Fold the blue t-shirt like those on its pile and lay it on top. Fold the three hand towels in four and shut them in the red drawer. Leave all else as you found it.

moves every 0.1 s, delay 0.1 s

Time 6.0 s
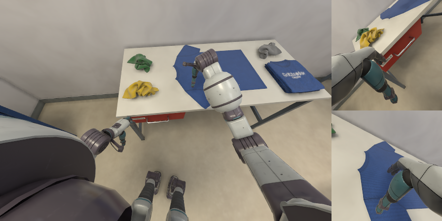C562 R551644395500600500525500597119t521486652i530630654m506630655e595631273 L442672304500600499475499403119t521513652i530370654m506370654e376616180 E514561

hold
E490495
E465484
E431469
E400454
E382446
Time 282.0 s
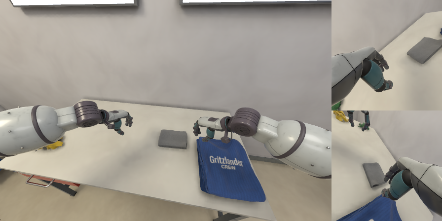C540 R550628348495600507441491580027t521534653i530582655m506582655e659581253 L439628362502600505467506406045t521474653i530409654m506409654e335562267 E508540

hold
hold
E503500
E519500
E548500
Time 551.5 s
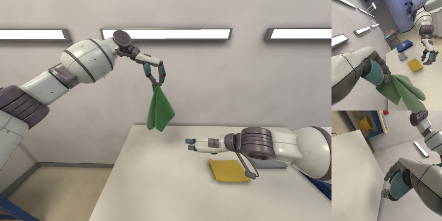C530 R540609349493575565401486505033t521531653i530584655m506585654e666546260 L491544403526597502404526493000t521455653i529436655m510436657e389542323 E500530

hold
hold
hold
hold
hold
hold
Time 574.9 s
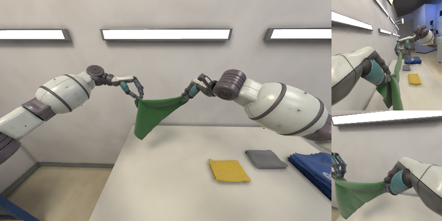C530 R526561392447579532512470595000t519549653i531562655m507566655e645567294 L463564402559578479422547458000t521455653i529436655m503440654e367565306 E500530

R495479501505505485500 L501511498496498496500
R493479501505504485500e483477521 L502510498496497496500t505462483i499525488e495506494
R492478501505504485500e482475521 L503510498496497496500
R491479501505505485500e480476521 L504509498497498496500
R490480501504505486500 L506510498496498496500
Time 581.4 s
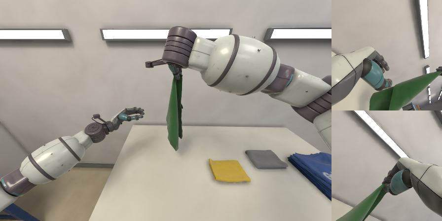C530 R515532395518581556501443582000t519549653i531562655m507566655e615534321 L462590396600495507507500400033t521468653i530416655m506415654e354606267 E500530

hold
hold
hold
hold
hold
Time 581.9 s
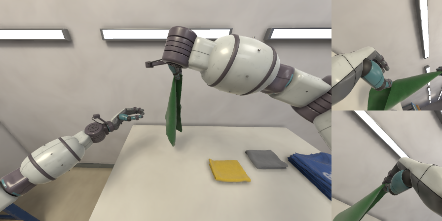C530 R515532395518581556501443582000t519549653i531562655m507566655e615534321 L462590396600495507507500400033t521468653i530416655m506415654e354606267 E500530

hold
hold
hold
hold
hold
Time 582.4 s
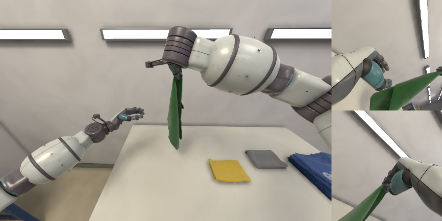C530 R515532395518581556501443582000t519549653i531562655m507566655e615534321 L462590396600495507507500400033t521468653i530416655m506415654e354606267 E500530

hold
hold
hold
hold
hold
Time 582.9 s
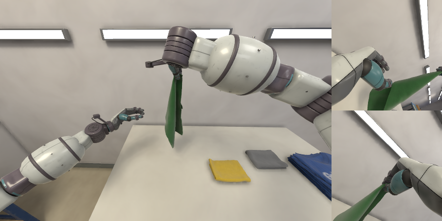C530 R515532395518581556501443582000t519549653i531562655m507566655e615534321 L462590396600495507507500400033t521468653i530416655m506415654e354606267 E500530

hold
R500500499500497500500 L501500501500502500500
R500499497500493499500 L502500502500504500500
R501499494499488499500 L503500504500506500500
R501499492499485500500 L504500505500507500500
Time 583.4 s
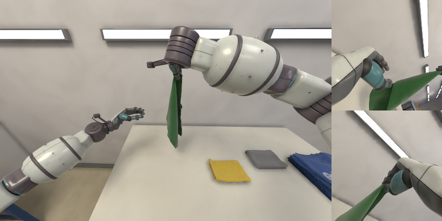C530 R515532394516581557497443582000t519549653i531562655m507566655e617535320 L463590396600495504504500400033t521468653i530416655m506415654e356607268 E500530

R502499492499484500500 L505501504500508500500
R501499492499484500500e525506483 L505501504500508500500
R500498492499483500500e524505482 L503501505500508500500
R500498492499483500500e523506482 L503501504500508500500
R501498492499483501500 L504500504500508500500
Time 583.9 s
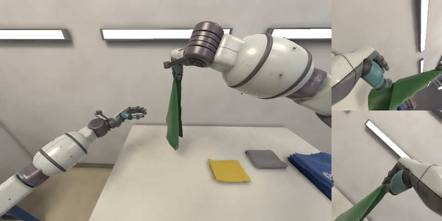C530 R514531390501582558473444579000t519549653i531562655m507566655e628538312 L465591398599495490490500400033t521468653i530416655m506415654e361610275 E500530

R501499492499483501500 L505501504500508500500
R501499492499484500500 L505501505500508500500
R500498493499484500500 L504501505500508500500
R499498493499483500500 L504501505500508501500
R500499493499483500500 L504501504500508501500
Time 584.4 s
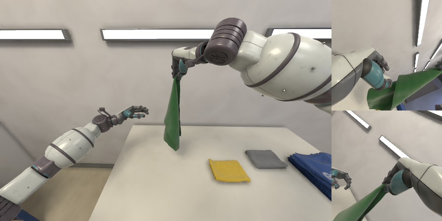C530 R514530385485582554451446568000t519549653i531561655m507565655e638541304 L467591400597494475475500403033t521468653i530416655m506415654e367611282 E500530

R501499493499483501500e513501486 L505501504500508500500
R501499493499483501500 L505501504500508500500
R501498493499483500500 L505500504500509500500
R500499493499484500500 L504500504500508500500
R499499494499484500500 L505501505500508500500
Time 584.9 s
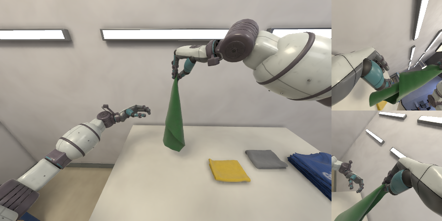C530 R513529381470583547432447551000t519549653i531561654m507565655e643543298 L469591401592495460460500408033t521468653i530416655m506415654e374610291 E500530

R499499494499483500500 L505501505500508500500
R500498494499483500500 L505501504500508500500
R500499494498483500500 L505501504500508501500
R499498493498483500500 L505500504500509501500e519497518
R498499493499484500500e492509509 L505500504501509500500e522499518
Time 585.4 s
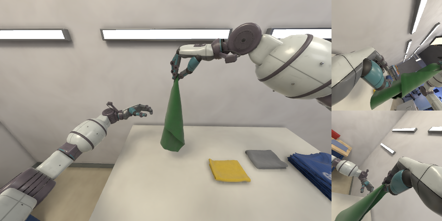C530 R513529377458584535420448529000t519549653i531561654m507565655e643547299 L471592403585495447447500415033t521468653i530416655m506415654e382608300 E500530

R499500494499484500500e491509510 L505502504500508500500e521497517
R499498494499483500500e488509512 L505500505500508500500e519492518
R499499493498483500500 L506500504500508500500
R499499494498483499500 L506502504500508500500
R498499494499483499500 L505500504501508500500
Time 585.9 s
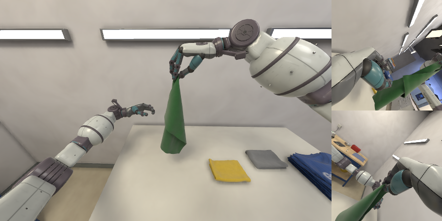C530 R512528372450584520414449505000t518549653i531561654m507565655e638552304 L474592404576494435435500424033t521468653i530416655m506415654e393605309 E500530

R498499494499484499500 L505500504501509501500
R498499494499484499500 L505501504500509501500
R498499493499483499500 L506500504500508500500
R498500494498483499500e480500515 L506501504500508500500
R498499494498484499500 L506501503500508500500
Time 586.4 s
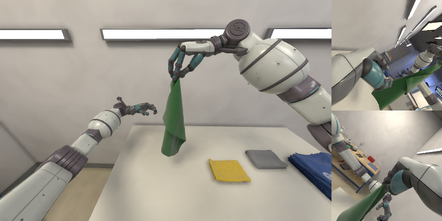C530 R511527368448585504416450479000t518549653i531561654m507565655e629555312 L476592406565495424424500435033t521468653i530416655m506415654e405599319 E500530

R498498495499487499500 L505499503501507500500
R499501496499490499500 L503502501500505501500
L502499501500503501500
L500499500
hold
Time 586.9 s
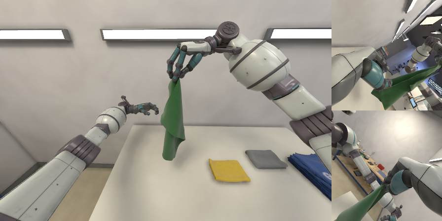C530 R511527366449586492422450464000t518549653i531560654m507565655e621555317 L478593407557495418418500443033t521468653i530416655m506415654e416592326 E500530

hold
R499500500500499500500
hold
hold
hold
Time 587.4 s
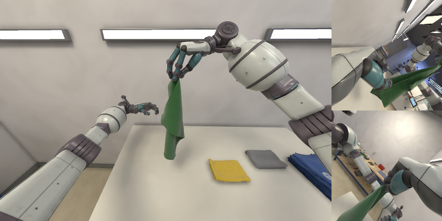C530 R510527366449586491422450463000t518549653i531560654m507565655e621555318 L478593407556495418417500444033t521468653i530416655m506415654e416592326 E500530

hold
hold
hold
hold
hold
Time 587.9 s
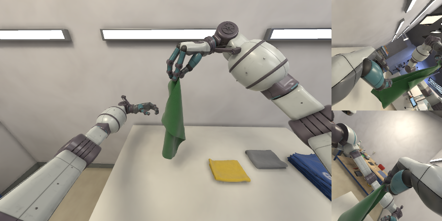C530 R510527366449586491422450463000t518549653i531560654m507565655e621555318 L478593407556495418417500444033t521468653i530416655m506415654e416592326 E500530

hold
hold
hold
hold
hold
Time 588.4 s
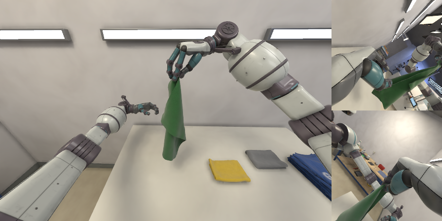C530 R510527366449586491422450463000t518549653i531560654m507565655e621555318 L478593407556495418417500444033t521468653i530416655m506415654e416592326 E500530

hold
hold
hold
hold
hold
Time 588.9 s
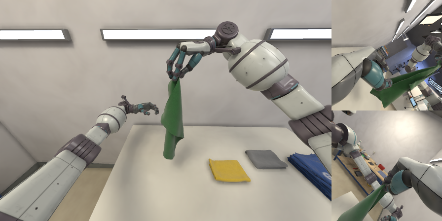C530 R510527366449586491422450463000t518549653i531560654m507565655e621555318 L478593407556495418417500444033t521468653i530416655m506415654e416592326 E500530

hold
hold
hold
hold
hold
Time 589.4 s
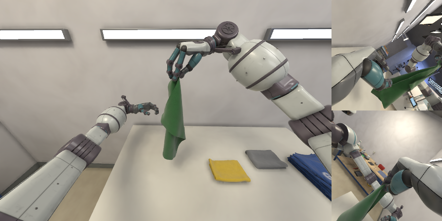C530 R510527366449586491422450463000t518549653i531560654m507565655e621555318 L478593407556495418417500444033t521468653i530416655m506415654e416592326 E500530

hold
hold
hold
hold
hold
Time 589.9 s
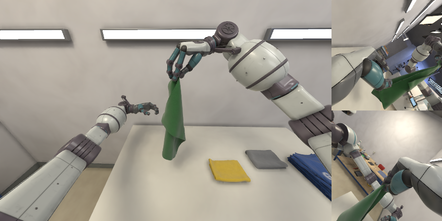C530 R510527366449586491422450463000t518549653i531560654m507565655e621555318 L478593407556495418417500444033t521468653i530416655m506415654e416592326 E500530

hold
hold
hold
hold
hold
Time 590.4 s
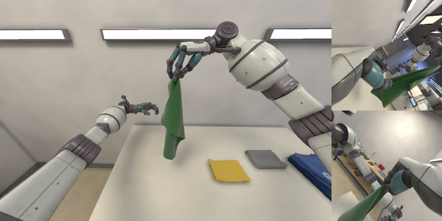C530 R510527366449586491422450463000t518549653i531560654m507565655e621555318 L478593407556495418417500444033t521468653i530416655m506415654e416592326 E500530

hold
hold
hold
hold
hold
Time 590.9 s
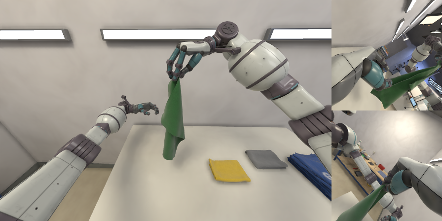C530 R510527366449586491422450463000t518549653i531560654m507565655e621555318 L478593407556495418417500444033t521468653i530416655m506415654e416592326 E500530

hold
hold
hold
hold
hold
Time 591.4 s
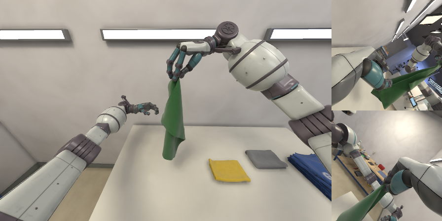C530 R510527366449586491422450463000t518549653i531560654m507565655e621555318 L478593407556495418417500444033t521468653i530416655m506415654e416592326 E500530

hold
hold
hold
R500500500500497500500 L502497495500502500500
R499500499501494501500 L504495490500504500500
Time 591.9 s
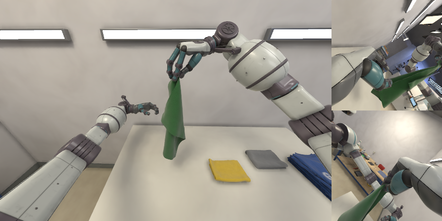C530 R510527366449586491422450463000t518549653i531560654m507565655e621555318 L478593407556495418417500444033t521468653i530416655m506415654e416592326 E500530

R497500499501491502500 L505493485500505500500
R497500498501489502500 L506491482500506500500
R497500498500487502500 L507490480500507500500
R497500498500487501500e482498511 L508490479500508500500
R496501499501487501500 L508491479500508499500e493504497
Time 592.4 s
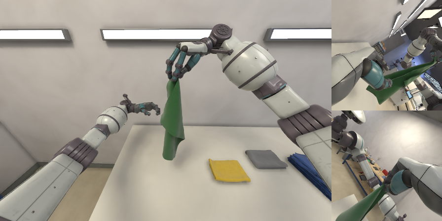C530 R510527365448584484431448450000t518549653i531560654m507565655e614557322 L480589399548495412412500452033t521468653i530416655m506415654e413595324 E500530

R497499498501487502500 L508490480500507499500
R497500498501490502500 L506491484500506500500
R497500499500493501500 L505494488500504500500
R499500500500496500500 L503498494499502500500
L501500498
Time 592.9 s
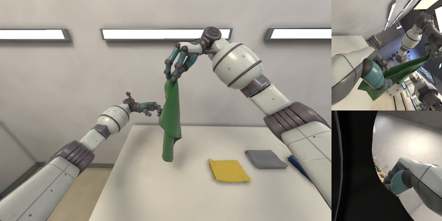C530 R508527363450583475444447437000t518549653i531560654m507565655e606557327 L484584389537496407407500463033t521468653i530416655m506415654e410597322 E500530

hold
hold
hold
hold
hold
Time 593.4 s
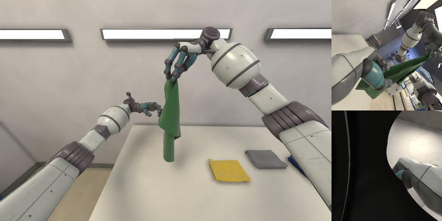C530 R508527363450583475444447436000t518549653i531560654m507565655e605556327 L484584388536495407407500464033t521468653i530416655m506415654e410597321 E500530

hold
hold
hold
hold
hold
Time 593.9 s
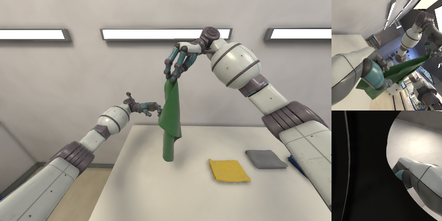C530 R508527363450583475444447436000t518549653i531560654m507565655e605556327 L484584388536495407407500463033t521468653i530416655m506415654e410597321 E500530

hold
hold
hold
hold
hold
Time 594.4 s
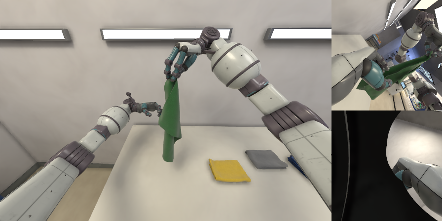C530 R508527363450583475444447436000t518549653i531560654m507565655e605556327 L484584388536495407407500463033t521468653i530416655m506415654e410597321 E500530

hold
hold
hold
hold
hold
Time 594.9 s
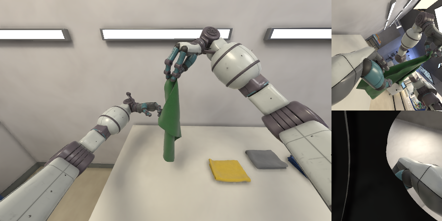C530 R508527363450583475444447436000t518549653i531560654m507565655e605556327 L484584388536495407407500464033t521468653i530416655m506415654e410597321 E500530

hold
hold
hold
hold
R500499500 L500506501500499500500
R500497500 L500514502500497500500
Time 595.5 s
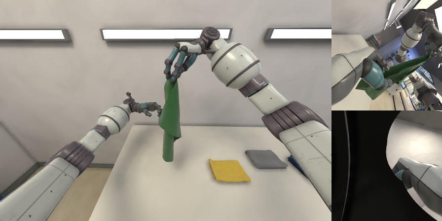C530 R508527363450583475444447436000t518549653i531560654m507565655e605556327 L484584388536495407407500463033t521468653i530416655m506415654e410597321 E500530

R500496500 L499523503500496500500
R500495500 L498527503500495500500
R500494500500501500500 L499530503500494500500
R500494500 L499531503500493500500
R500494500 L499530503501493500500e496510492
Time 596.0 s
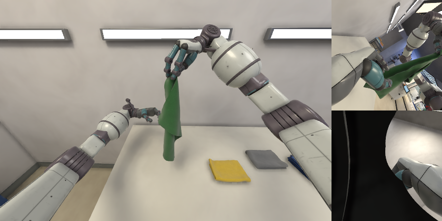C530 R508524363450583475444447436000t518549653i531560654m507565655e605555327 L484596390544495410410500456033t521468653i530416655m506415654e409603318 E500530

R500494500500501500500 L499530503501494500500e496509493
R500494499 L499530503500494500500e498511493
R501495500 L499533503499494500500
R500493500 L499530504500494500500
R500494500500501500500 L499528503501494500500
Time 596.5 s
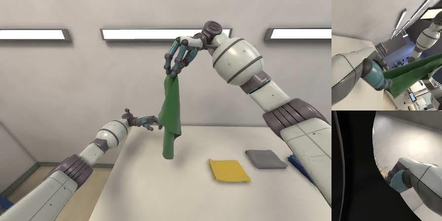C530 R508521363450583476443447437000t518549653i531560654m507565655e605554327 L484613392554494416416500446033t521468653i530416655m506415654e408609314 E500530

R500496500 L499525502500495501500
L500517501500496501500
R500498500 L500508501
R500500500e502497499
hold
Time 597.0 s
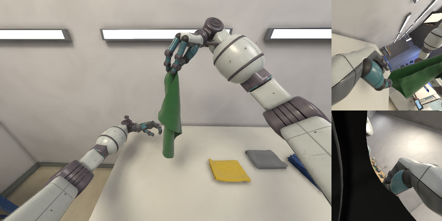C530 R508519363450583476442447438000t518549653i531560654m507565655e604552327 L484624393560495420420500439033t521468653i530416655m506415654e409614312 E500530

hold
hold
hold
L500500500
hold
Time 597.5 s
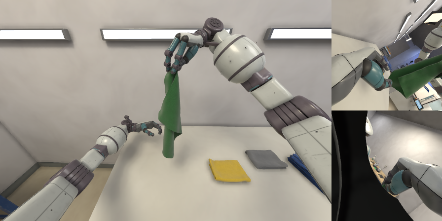C530 R508519363450583476442447438000t518549653i531560654m507565655e605552327 L484624393560495420420500440033t521468653i530416655m506415654e409614312 E500530

hold
hold
hold
hold
hold
hold
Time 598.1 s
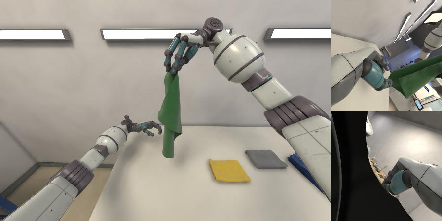C530 R508519363450583476442447438000t518549653i531560654m507565655e605552327 L484624393560495420420500440033t521468653i530416655m506415654e409614312 E500530

L504499499500502500500
L508498499500504500500
L513497498500506500500
L515497497501508500500
L517496497501510500500
L517494498501510500500
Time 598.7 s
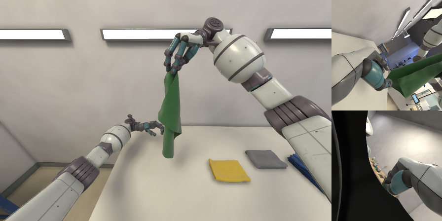C530 R508519363450583476442447438000t518549653i531560654m507565655e605552327 L488623392553495416416500446033t521468653i530416655m506415654e415611316 E500530

L517495497500509501500
L516496497501509501500
L513497497501508500500
L510497498501506500500
L505499499
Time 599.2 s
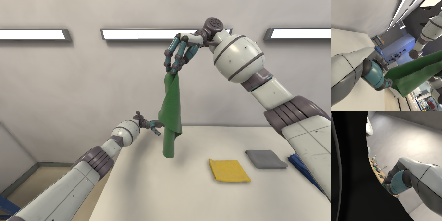C530 R508519363450583476442447438000t518549653i531560654m507565655e605552327 L496620390539497408408501461033t521468653i530416655m506415654e429605323 E500530

hold
L500500500
hold
hold
hold
